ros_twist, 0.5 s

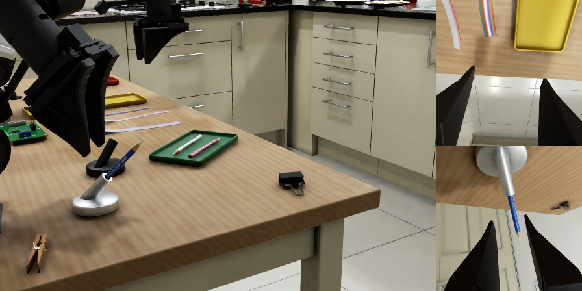R 210 -273 91, 55 -36 -75, 57 82 3, 34. L 395 295 111, 1 -2 -100, -3 100 -2, 75. Camera 156 -947 291, 30 90 -30, 95 -32 -2

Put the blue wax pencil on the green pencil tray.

right_twist: {linear: {x: 0.001, y: -0.003, z: -0.006}, angular: {x: -0.01, y: -0.05, z: -0.01}}
right_gripper: {position: 0.034}
left_twist: {linear: {x: 0.000, y: 0.000, z: 0.000}, angular: {x: 0.00, y: 0.00, z: 0.00}}
left_gripper: {position: 0.075}
